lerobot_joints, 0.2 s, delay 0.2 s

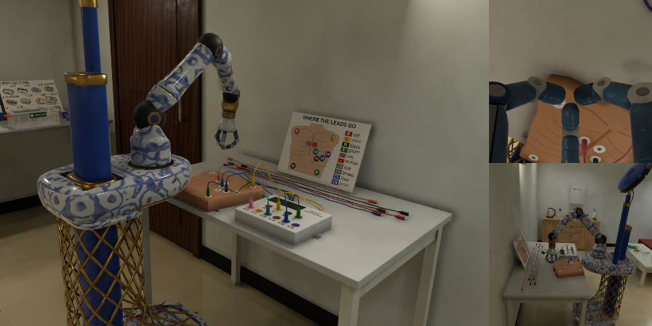R joints 15 40 33 102 -19 43 111, 521 109 140, -1 14 -99, 5 -99 -14, 11, tips 0 -14 132, 11 6 132, -12 7 132. Torso joints 591. Base. Camera -760 -1255 614, 69 67 -28, 70 -71 3
{"j1.pos": 15.5, "j2.pos": 40.1, "j3.pos": 32.8, "j4.pos": 102.2, "j5.pos": -18.5, "j6.pos": 43.2, "j7.pos": 111.3, "grip.pos": 8, "thumb_x.pos": 0.0, "thumb_y.pos": -14.3, "thumb_z.pos": 131.9, "index_x.pos": 10.9, "index_y.pos": 6.3, "index_z.pos": 131.7, "middle_x.pos": -11.7, "middle_y.pos": 6.7, "middle_z.pos": 131.8, "t1.pos": 591.0, "forward.pos": 0.0, "left.pos": 0.0, "turn_left.pos": 0.0}

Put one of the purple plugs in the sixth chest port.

{"j1.pos": 7.4, "j2.pos": 54.4, "j3.pos": 30.6, "j4.pos": 82.6, "j5.pos": -17.5, "j6.pos": 46.0, "j7.pos": 112.3, "grip.pos": 8, "thumb_x.pos": 0.0, "thumb_y.pos": -13.6, "thumb_z.pos": 132.8, "index_x.pos": 12.6, "index_y.pos": 6.8, "index_z.pos": 133.1, "middle_x.pos": -12.2, "middle_y.pos": 6.9, "middle_z.pos": 133.0, "t1.pos": 591.0, "forward.pos": 0.0, "left.pos": 0.0, "turn_left.pos": 0.0}
